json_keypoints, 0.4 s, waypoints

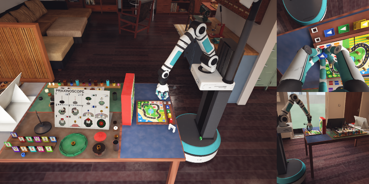R 460 182 876, -8 -5 -100, 93 35 -9, 17, tips 0 -18 146, 18 -5 145, 10 14 144, -8 12 145, -18 -6 145. Base. Camera 714 1437 1880, -3 -80 -60, -100 2 2
{"arm": {"points": [469.4, 187.9, 995.9, 442.8, 175.8, 878.1, 477.4, 188.9, 874.8], "thumb": [0.0, -18.3, 146.1], "index": [18.3, -5.1, 144.6], "middle": [10.3, 13.5, 144.4], "ring": [-8.4, 11.7, 144.6], "little": [-17.8, -6.1, 144.8]}, "base": [0.0, 0.0, 0.000]}

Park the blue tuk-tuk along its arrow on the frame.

{"arm": {"points": [422.2, 226.2, 956.1, 400.8, 218.1, 837.8, 422.1, 223.6, 835.6], "thumb": [0.0, -2.7, 136.6], "index": [3.4, -7.6, 137.7], "middle": [9.8, 7.1, 141.9], "ring": [-7.4, 1.7, 140.5], "little": [-3.8, -6.8, 137.7]}, "base": [0.0, 0.1, 0.000]}
